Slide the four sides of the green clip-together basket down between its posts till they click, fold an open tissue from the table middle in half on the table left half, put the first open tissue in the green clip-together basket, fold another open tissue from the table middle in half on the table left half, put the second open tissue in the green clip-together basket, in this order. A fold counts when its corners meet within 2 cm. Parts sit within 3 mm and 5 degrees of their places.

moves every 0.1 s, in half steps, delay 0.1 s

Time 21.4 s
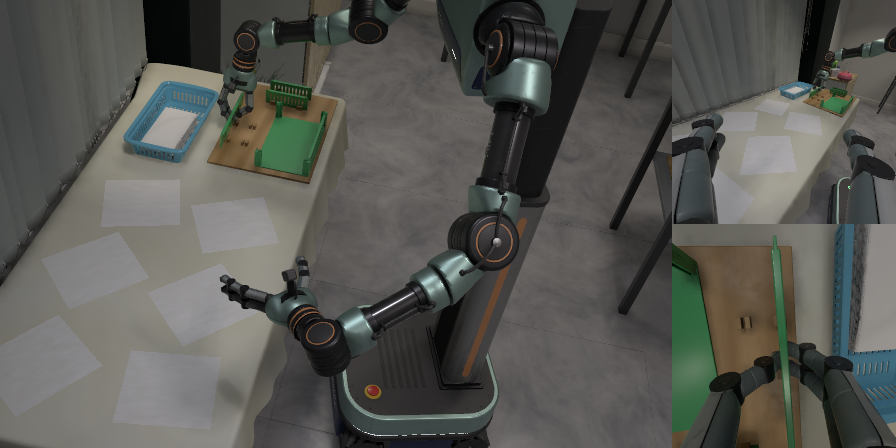C542 R461806685484598489403487521000t500493644i512506646m488506646e544722679 L494755492453523585588499548126t500575645i512426647m488426647e584713482

R529436494500500500500
R547454491
R567476487
R575496486
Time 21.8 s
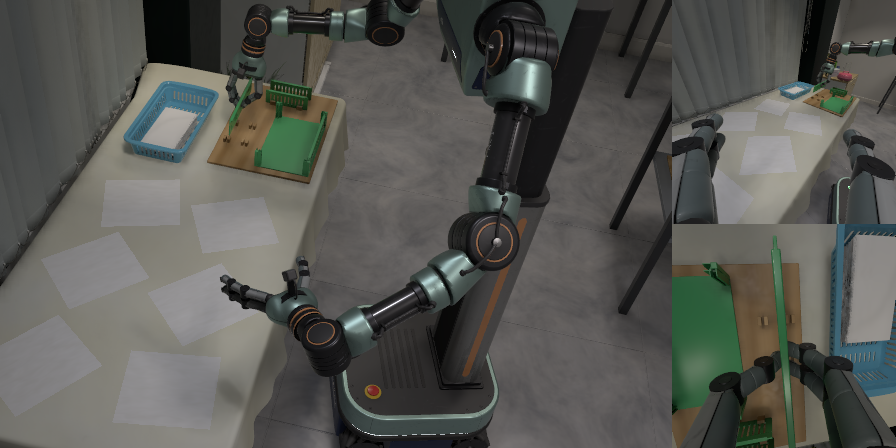C542 R468794683484598489403487521000t500493644i512506646m488506646e555725684 L494755492453523585588499548126t500575645i512426647m488426647e584713482

R565510488
R547514491
R529514494
R516512497
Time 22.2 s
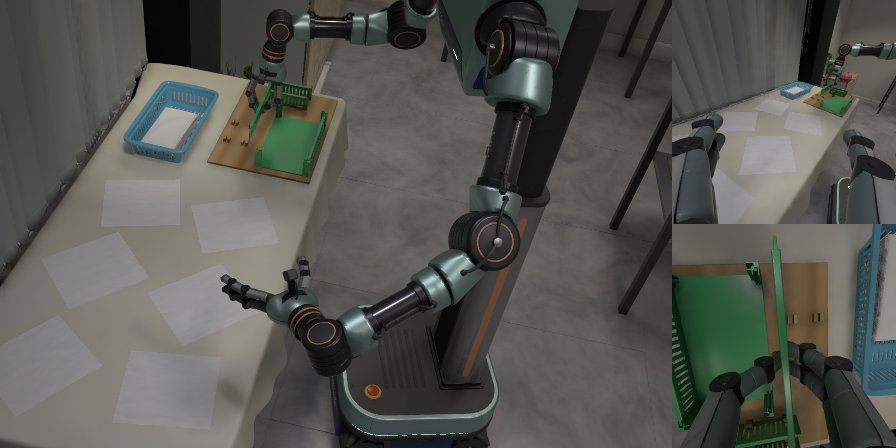C542 R481796681484598489403487521000t500493644i512506646m488506646e568728688 L494755492453523585588499548126t500575645i512426647m488426647e584713482

hold
R504502501
R502498502
hold
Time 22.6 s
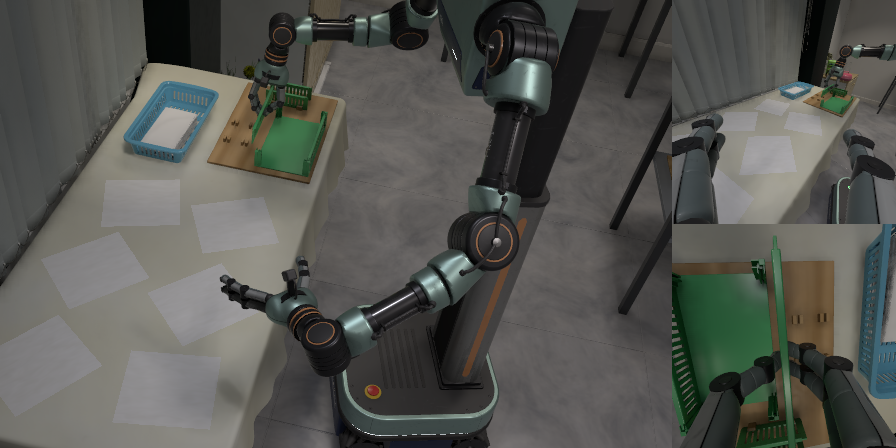C542 R482798680484598489403487521000t500493644i512506646m488506646e570729688 L494755492453523585588499548126t500575645i512426647m488426647e584713482

hold
R508500499
R514500497
R520500496502502500500
R522502498502502498500
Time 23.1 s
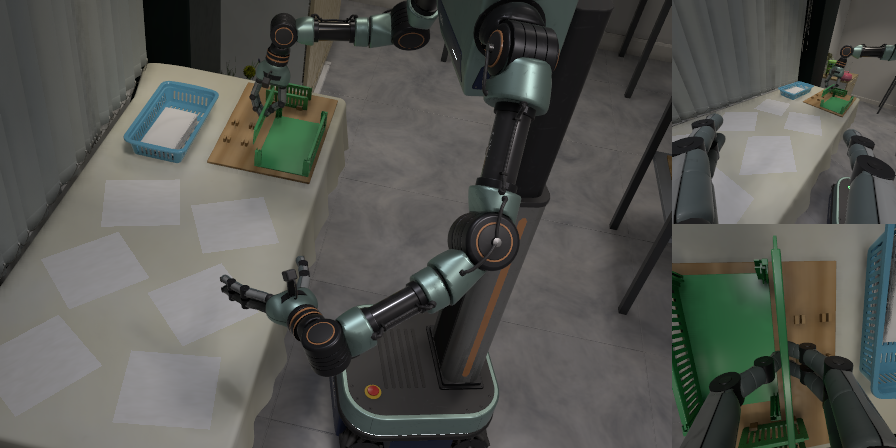C542 R482798680484598489403487521000t500493644i512506646m488506646e571729688 L494755492453523585588499548126t500575645i512426647m488426647e584713482

R516504499
R508504500
R504510499
R502516500t500531478m500474484
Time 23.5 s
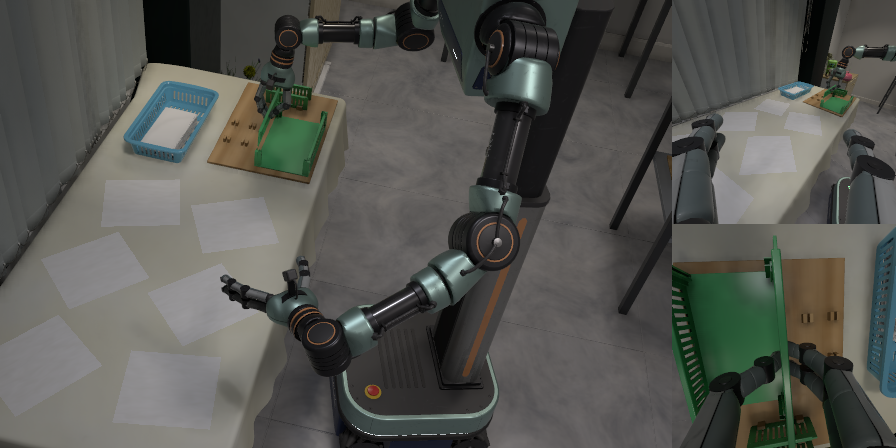C542 R486799680485598490403488521000t500493644i512506646m488506646e573729688 L494755492453523585588499548126t500575645i512426647m488426647e584713482

R502516502
R502516502
R502526500
R500538500
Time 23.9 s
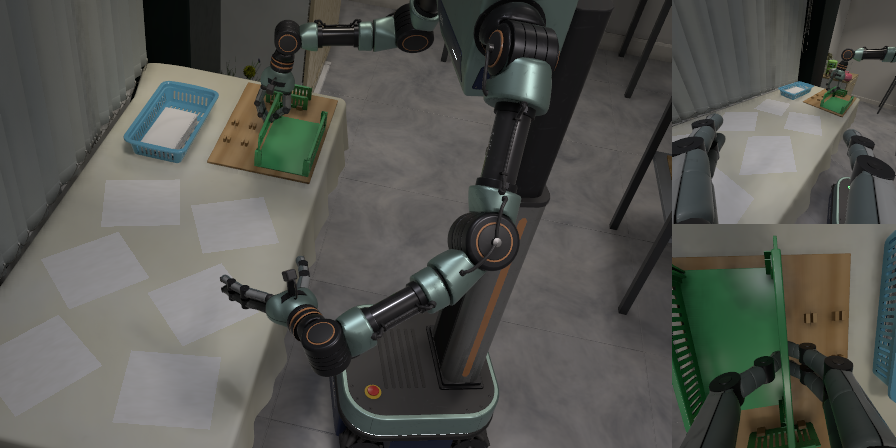C542 R486802680485598490403488521000t500493644i512506646m488506646e573730686 L494755492453523585588499548126t500575645i512426647m488426647e584713482

R500546500
R502544500
R502538502
R502530502
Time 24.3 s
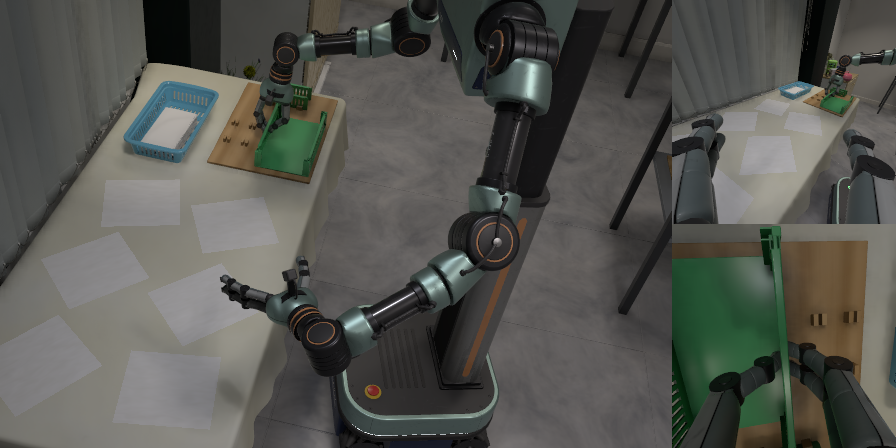C542 R486811679486598489403488521000t500493644i512506646m488506646e571731683 L494755492453523585588499548126t500575645i512426647m488426647e584713482

R504528501m500475485
hold
R502516502
R502504502
